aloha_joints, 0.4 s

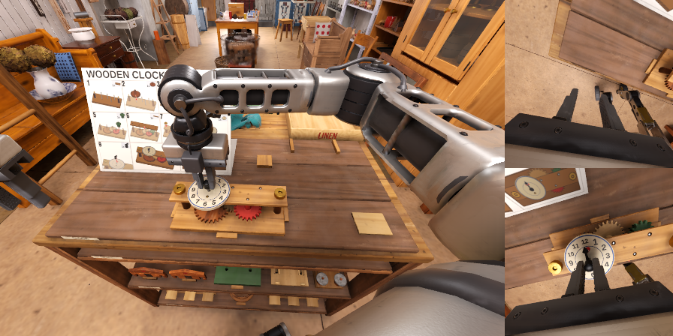R joints 86 23 -85 100 -93 94 -77, 418 -46 135, 0 0 -100, -44 -90 0, 15. L joints 94 54 -85 101 -86 98 -151, 448 257 189, 0 0 -100, -30 -95 0, 40. Torso joints 430. Base. Head -23 45. Camera 115 -31 466, 65 -27 -71, -39 -92 0
[1.642, 0.945, -1.486, 1.760, -1.503, 1.706, -2.627, 0.36, 1.503, 0.404, -1.490, 1.742, -1.622, 1.634, -1.351, 0.14, 0.430, 0.000, 0.000, 0.000, -0.397, 0.785]

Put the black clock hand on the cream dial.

[1.642, 0.945, -1.486, 1.760, -1.503, 1.706, -2.627, 0.36, 1.486, 0.407, -1.502, 1.744, -1.641, 1.617, -1.351, 0.00, 0.430, 0.000, 0.000, 0.000, -0.394, 0.785]
